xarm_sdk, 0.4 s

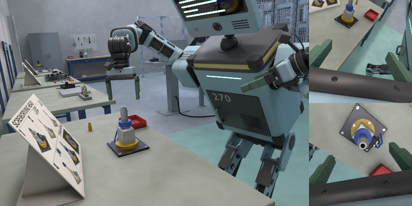R 505 -248 223, 3 4 -100, 63 -78 -2, 110. L 329 224 296, 15 -89 -42, -97 -21 9, 110. Base. Camera 1000 614 432, -59 -77 -24, -78 62 -7
right.set_servo_cartesian([504.7, -248.3, 223.2, -179.0, -2.7, 38.7])
right.set_gripper_position(850)
left.set_servo_cartesian([328.8, 224.4, 295.7, 168.3, -64.3, -67.4])
left.set_gripper_position(850)
base.move(0.0, 0.0, 0.0)

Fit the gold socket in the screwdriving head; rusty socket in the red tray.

right.set_servo_cartesian([508.7, -248.0, 213.7, -179.9, 0.3, 37.6])
left.set_servo_cartesian([328.6, 224.0, 296.1, 168.3, -64.3, -67.4])
base.move(0.1, -0.2, 0.0)
